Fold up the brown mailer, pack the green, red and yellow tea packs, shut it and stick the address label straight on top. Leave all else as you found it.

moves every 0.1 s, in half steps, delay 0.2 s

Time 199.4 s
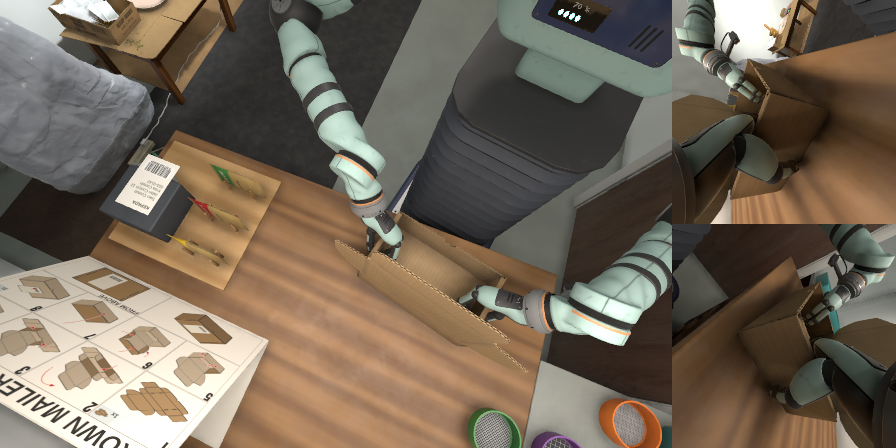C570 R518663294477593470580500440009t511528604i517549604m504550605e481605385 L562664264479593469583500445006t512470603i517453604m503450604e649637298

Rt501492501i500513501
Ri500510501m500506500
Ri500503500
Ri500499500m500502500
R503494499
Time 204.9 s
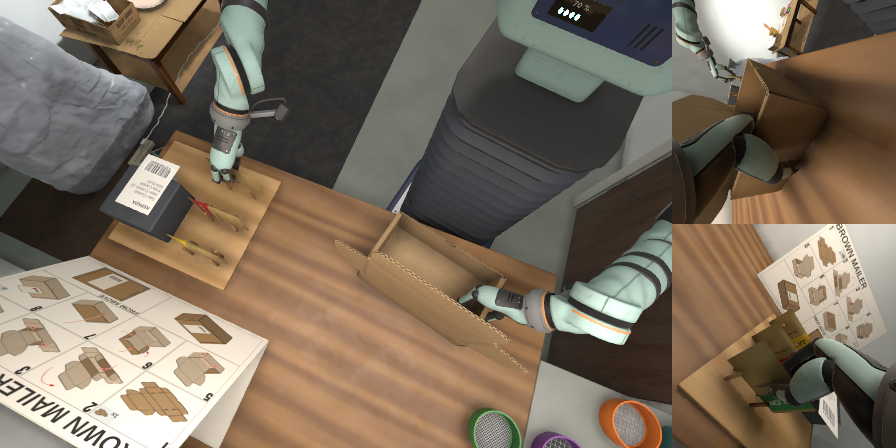C570 R446644330484598507461500408005t513530604i517548605m503548605e474577417 L562664264479592469583500445006t512470603i517453603m503450604e649637298

R587440471494460498500
R620472460493446495500
R632488456491438494500
R633492455491438496500
R634492453491438496500
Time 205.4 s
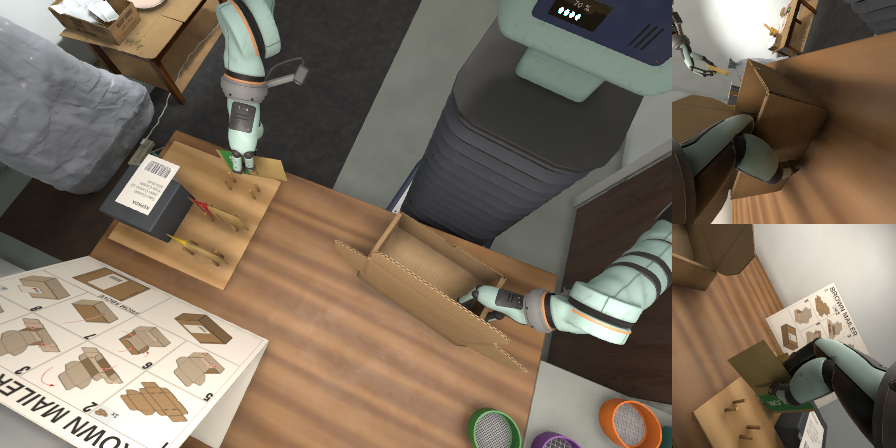C570 R461627325483599499483496401005t513530604i517548605m503548605e474567418 L562664264479592468583500445006t512470603i517453603m503450604e649637298

R632496450490436494500
R630502445490436494500
R627510437489438495500
R621514426489446495500
R616518417488456493500
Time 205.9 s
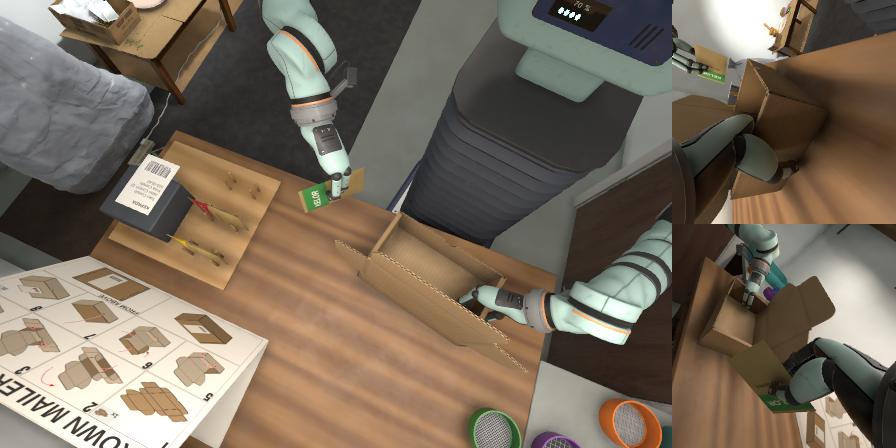C570 R500626310493598482545487412005t513530604i517548605m503548605e472577407 L562664264479592468583500445006t512470603i517453603m503450604e649637298

R609524412489462491500
R601532416487466490500
R581558434487476488500
R557584454486488486500
R534588475488496487500
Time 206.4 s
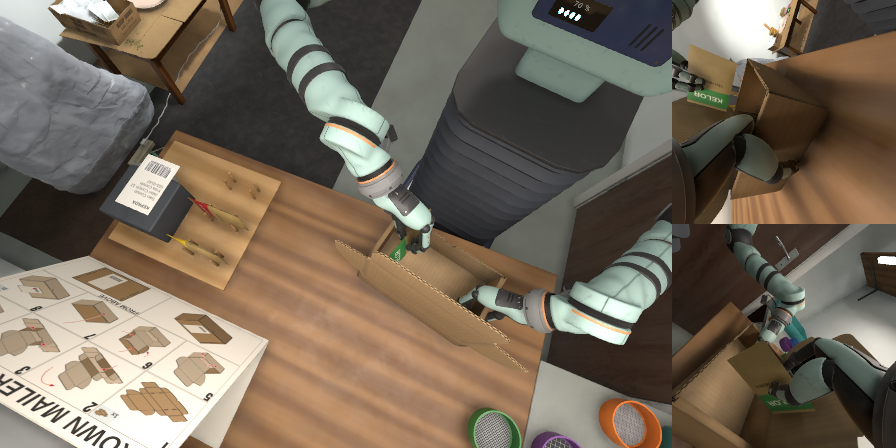C570 R530632289509596472575475439005t513530604i517548605m503548605e477596379 L562664264479593469583500445006t512470603i517453603m503450604e649637298

R518576488491498490500
R506552496492500493500
R500528500494502493500t500507498i500495498m500498499
R500512500t500502499i500498499m500499499
R500504500t500499500i500501500m500501500
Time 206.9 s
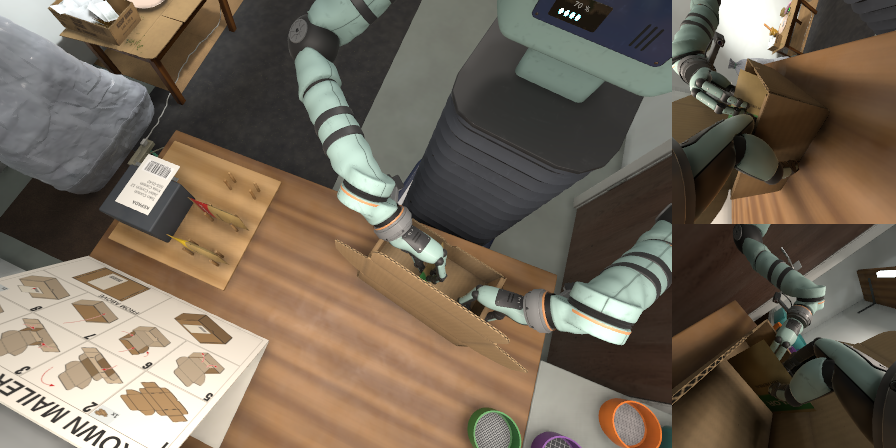C570 R539652282521591464576462447005t513530604i517548605m503548605e488613376 L562664264479593469583501445006t512470603i517452603m503450604e649637298

Rt500499500i500501500m500501500
Rt500499500i500502500m500502500
Rt500498500i500502500m500503500
Ri500502500
hold
R500498500t500498500i500503500m500502500
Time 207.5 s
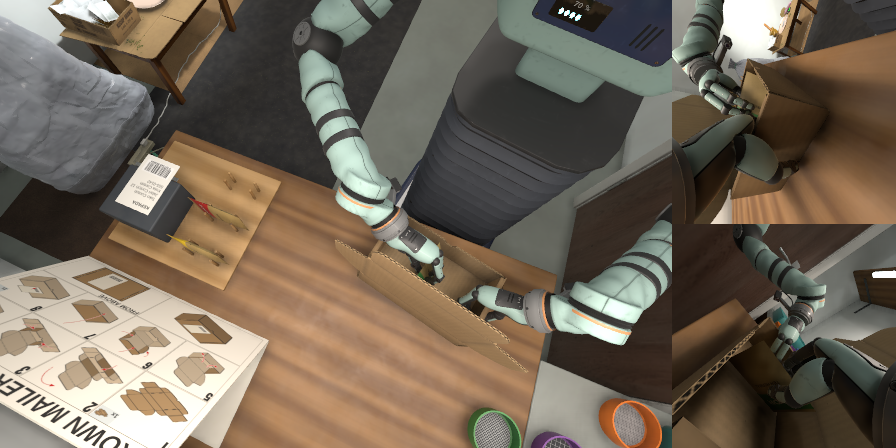C570 R538653282522590463575460447010t513528604i517550605m503550605e489615377 L562664264479592469583501445006t512470603i517452603m503450604e649637298

R493502506t500495500i500506500m500506500
R485506511t500498500i500503500m500502500
R477506514501500503500t500494500i500506500m500506500
R474500517504500506500
R473478519509500510500
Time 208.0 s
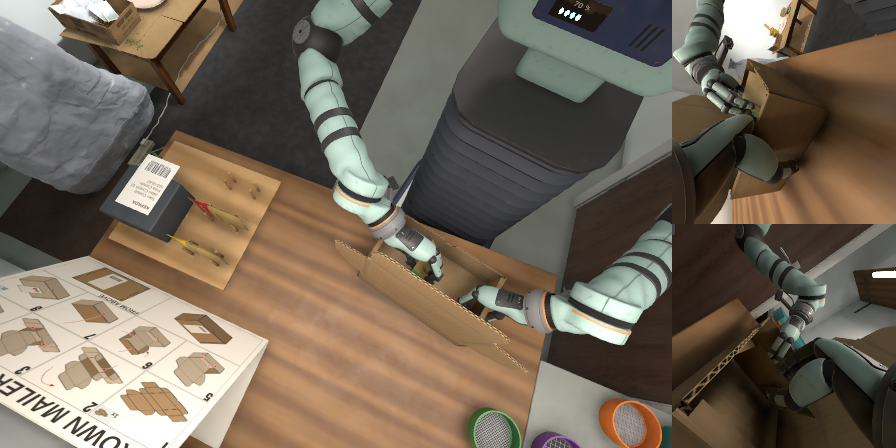C570 R537654283522590463575460447020t512523604i517556605m503556605e489615379 L562664264479593469583501445006t512470603i517452603m503450604e649637298

R475454518512502513500t500499500i501500500m501500500
R481428520514518519500i500499500m500499500
R480410529516536519500t500503500i500497500m500498500e455426514
R444424542514546512500t500504500m500499500
R404454556511548505500t501508499i500495499m500498500
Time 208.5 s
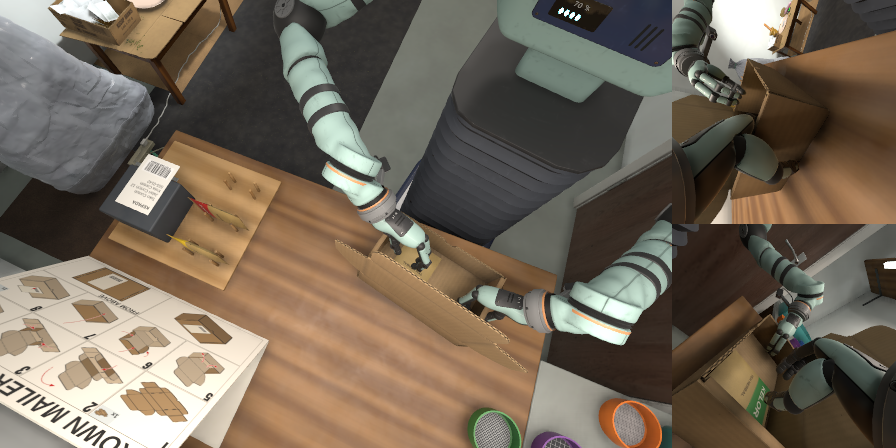C570 R530648288513594469576471442027t512519604i518559605m504559605e481604382 L562664264479593469583501445006t512470603i517453603m503450604e649637298

R386478564511548500500t500501500i500498500m500499500
R381490564511548500500i500501500
R375496553510548502500
R371498536510548502500t500498500
R367500513510550502500
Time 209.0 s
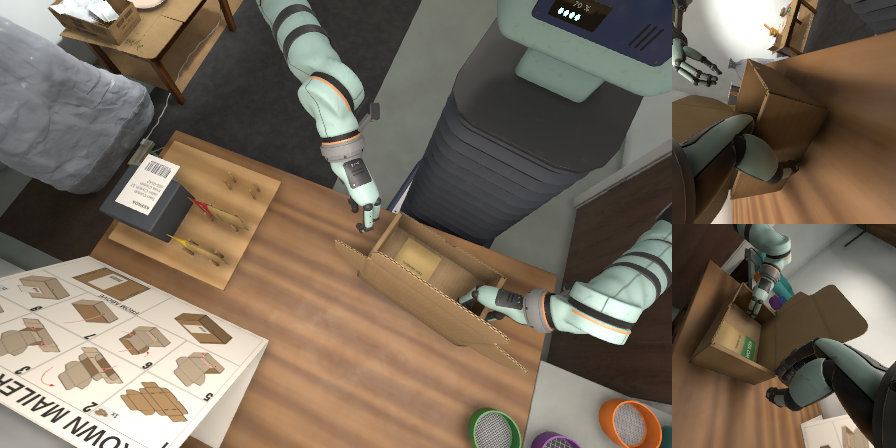C570 R504634304493598480542485411020t513524604i518555605m503557605e473588401 L561664264479592469583500445006t512470603i517453603m503450604e649637298

R362500494510550502500
R360498482510550502500
R363500481510548502500
R373508488507546503500
R386516499507544503500
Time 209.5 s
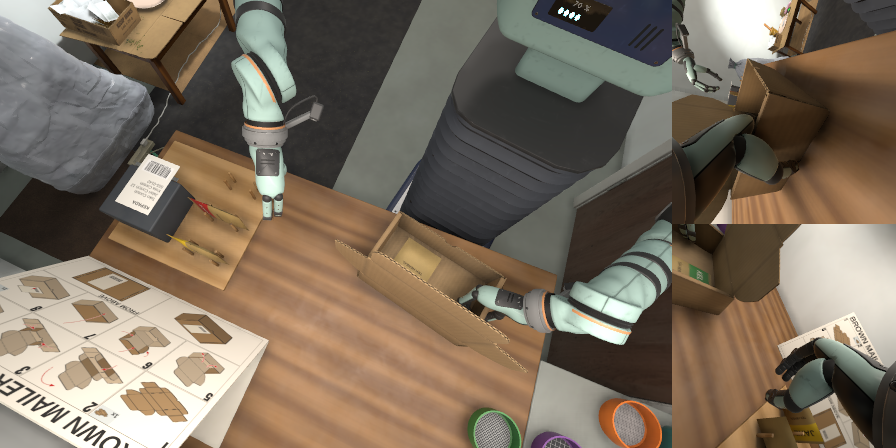C570 R467634308485599494498494400023t513522604i518557605m503557605e472581406 L562664264479592468583500445006t512470603i517453603m503450604e649637298

R412524514507536503500
R443530524506528502500
R470522520504516502500
hold
hold
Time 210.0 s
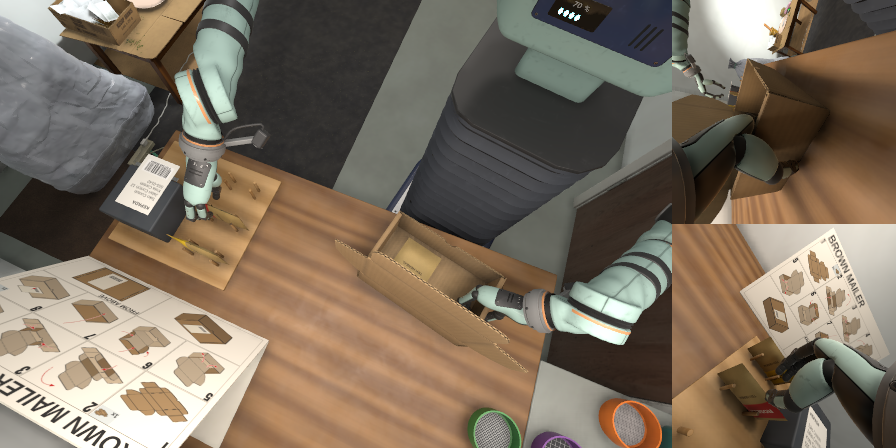C570 R440639310484599506463500407023t513522604i518557605m503557605e472583399 L561664264479593469583500445006t512470603i517453603m503450604e649637298

hold
R499522497t500502500i500499500
R499546497t500506499i500496499m500499500
R501550498t500503500i500496500m500496500
R500542500t500502500i500498500m500499500
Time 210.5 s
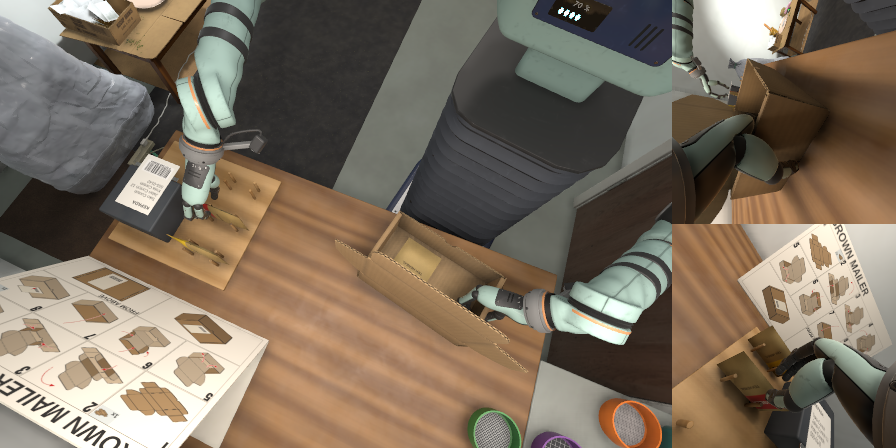C570 R439643311484599507461501408021t513523604i518556605m503557605e472585399 L562664264479592469583500445006t512470603i517453603m503450604e649637298

R503524499t500499500m500499500
Rt500501500i500499500
R503498499t500504499i500497499m500498499
Rt500503500i500497500m500496500
Rt500502501i500496501
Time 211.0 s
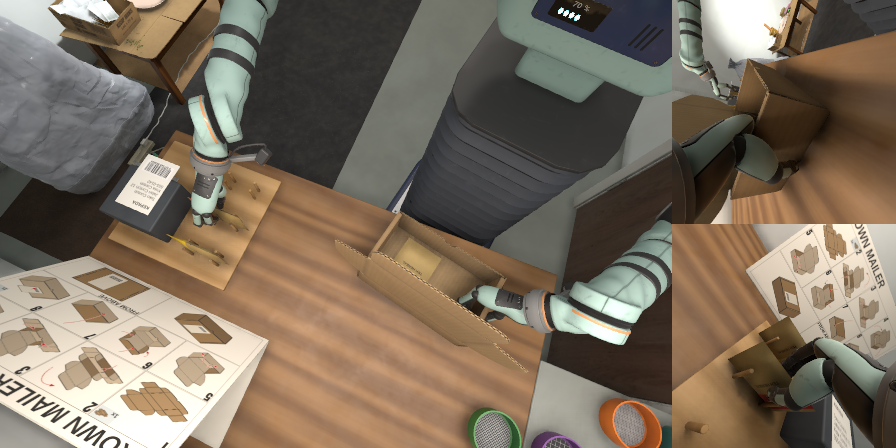C570 R439651311484598507461500408016t513526604i518553605m503555605e474590398 L561664264479593469583500445006t512470603i517453603m503450604e649637298

Rt500502501i500497501m500496501
Rt500499500i500497500m500496500
Rt500498500i500500499m500495500
Rm500495500
Rt500504499i500497499m500500499
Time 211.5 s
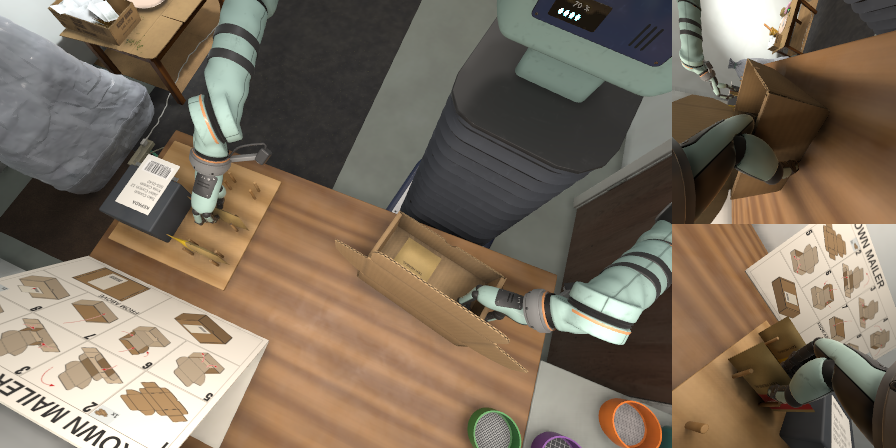C570 R439651311484598507461500408010t513527605i518549606m503549605e474590398 L561664264479592469583500445006t512470603i517453603m503450604e649637298

Rt501509498i500494499m500499499
Rt501512497i500492498m500498498
Ri499492498
Ri499492497m500496498
hold
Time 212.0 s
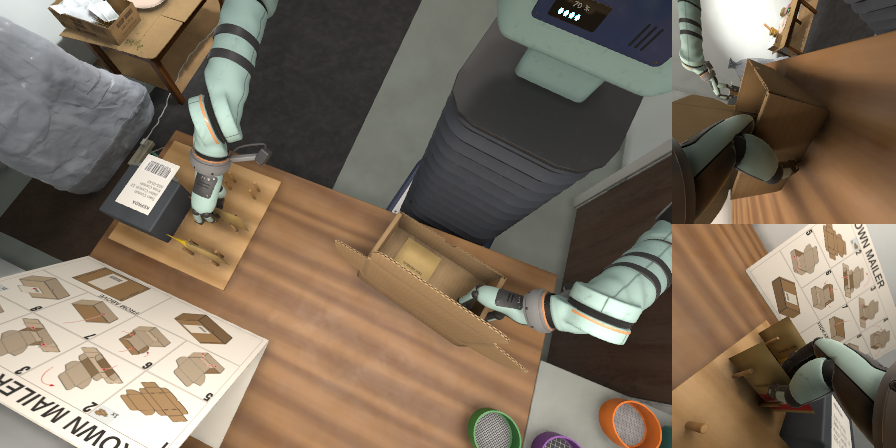C570 R439651311484598507461500408007t513529604i518548605m503548605e474590398 L561664264479592469583500445006t512470603i517453603m503450604e649637298

hold
R501482498t501510497
R501464498
R503442499
R507422499500498500500
